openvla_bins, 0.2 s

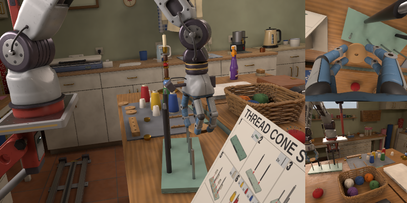R 129 67 796, 8 96 27, -32 -24 92, 41, tips 18 -27 146, 18 30 146, -18 30 146, -18 -29 146. Base. Camera 458, -8 -96 -27

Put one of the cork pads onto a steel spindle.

131 144 121 128 127 127 53 128 128 128 128 128 128 128 128 128 128 128 128 128 128 128
